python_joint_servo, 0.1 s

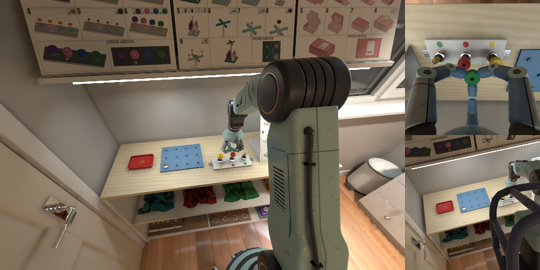R joints 21 23 103 3 47 -66, 449 -173 101, 0 -1 -100, 73 68 0, 22, tips 0 -20 132, 17 8 132, -16 9 131. Torso joints 288. Base. Head -25 42. Camera 48 175 666, 67 -31 -67, -42 -91 0
arm.servo_j([0.360, 0.409, 1.791, 0.054, 0.822, -1.144])
arm.gripper.move(0.022)
arm.move_thumb(0.000, -0.020, 0.132)
arm.move_index(0.017, 0.008, 0.132)
arm.move_middle(-0.016, 0.009, 0.131)
torso.move(0.288)
base.move(0.000, 0.000, 0.000)
head.move(-0.435, 0.732)

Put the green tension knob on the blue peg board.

arm.servo_j([0.249, 0.413, 1.777, 0.042, 0.827, -1.025])
arm.gripper.move(0.007)
arm.move_thumb(0.000, -0.017, 0.131)
arm.move_index(0.012, 0.006, 0.129)
arm.move_middle(-0.012, 0.007, 0.129)
